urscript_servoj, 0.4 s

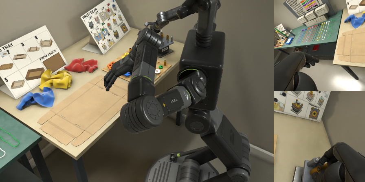R joints 31 101 -55 103 49 -52 84, 351 -631 110, 2 -4 -100, 57 -82 4, 3, tips 15 35 124, 16 61 126, 6 45 63, -10 43 56, -22 41 51. L joints 138 64 -86 140 -78 107 -87, 277 239 387, 0 1 -100, -94 -34 0, 96, tips 15 12 123, 21 -106 124, 4 -106 125, -13 -107 122, -28 -104 102. Torso joints 325. Base. Camera -34 1056 1069, 23 -74 -64, -96 -27 -3
servoj([0.5386, 1.7629, -0.9534, 1.8034, 0.8623, -0.9038, 1.4721]) # right
rq_move(248) # right
set_thumb([0.015, 0.035, 0.124]) # right
set_index([0.016, 0.061, 0.126]) # right
set_middle([0.006, 0.045, 0.063]) # right
set_ring([-0.010, 0.043, 0.056]) # right
set_little([-0.022, 0.041, 0.051]) # right
servoj([2.4164, 1.1087, -1.4981, 2.4493, -1.3564, 1.8694, -1.5142]) # left
rq_move(0) # left
set_thumb([0.015, 0.012, 0.123]) # left
set_index([0.021, -0.106, 0.124]) # left
set_middle([0.004, -0.106, 0.125]) # left
set_ring([-0.013, -0.107, 0.122]) # left
set_little([-0.028, -0.104, 0.102]) # left
set_torso([0.325])
set_base([0.000, 0.000, 0.0000])

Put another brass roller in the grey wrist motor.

servoj([0.5542, 1.7924, -0.9213, 1.8225, 0.9122, -0.9324, 1.4320]) # right
rq_move(236) # right
set_thumb([0.015, 0.032, 0.125]) # right
set_index([0.015, 0.063, 0.126]) # right
set_ring([-0.010, 0.043, 0.055]) # right
set_little([-0.021, 0.041, 0.051]) # right
set_base([0.000, 0.000, 0.0001])
